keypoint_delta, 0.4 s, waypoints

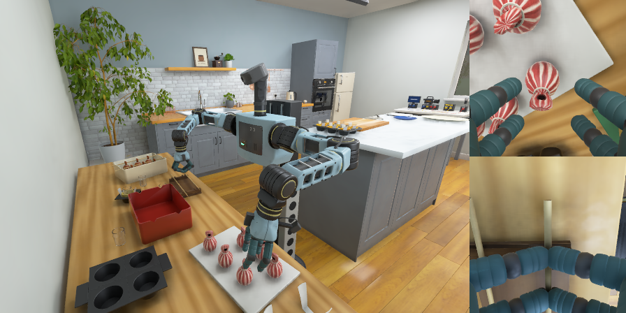R -308 499 1202, 0 100 0, 87 0 49, 0, tips 19 -6 109, 19 6 109, -19 6 109, -19 -6 108. L 37 438 477, -26 97 0, -1 0 -100, 43, tips 19 30 131, 19 -29 131, -19 -29 131, -19 29 131. Base. Camera 540, -1 32 95, 100 2 0

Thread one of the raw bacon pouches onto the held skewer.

R500496499500500501500500501t500508493i500487489m500488489r500512489 L500500500500500505500500496t500500500i500500500m500500500r500500500 B500500500
